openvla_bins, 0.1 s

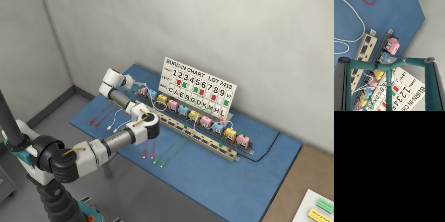R -155 -132 1944, 40 13 91, 46 -88 -8, 0, tips 0 -3 165, 7 3 167, -7 3 167. Base. Camera 2300, -4 -66 -75

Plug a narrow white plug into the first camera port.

131 119 141 133 131 123 0 128 128 128 128 128 128 128 128 128 128 128 128
